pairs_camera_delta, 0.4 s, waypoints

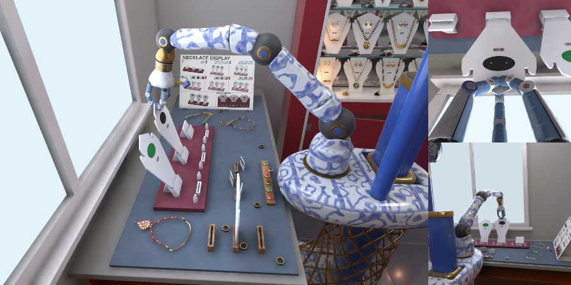R -212 -139 1065, -23 81 55, -56 35 -75, 3, tips 0 -7 146, 7 1 146, -13 8 149. Base. Camera 1602, -1 -84 -55

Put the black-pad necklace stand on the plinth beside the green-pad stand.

position x=-3 y=+0 z=+1 rotation rx=+0.2 ry=-0.7 rz=+1.1 grip=-3 thumb thumb_x=+0 thumb_y=+10 thumb_z=-5 index index_x=-14 index_y=-6 index_z=-9 middle middle_x=+18 middle_y=-10 middle_z=-12
